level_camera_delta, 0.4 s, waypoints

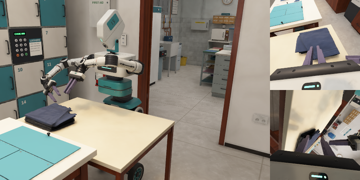R -601 637 1858, 61 34 -72, 54 -84 5, 52. L -483 543 1719, -42 70 -58, -81 0 59, 16. Base. Camera 725, 1 29 96, 100 -3 0

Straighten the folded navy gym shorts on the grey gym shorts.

R517497506482490523512 L500500500 B500500500
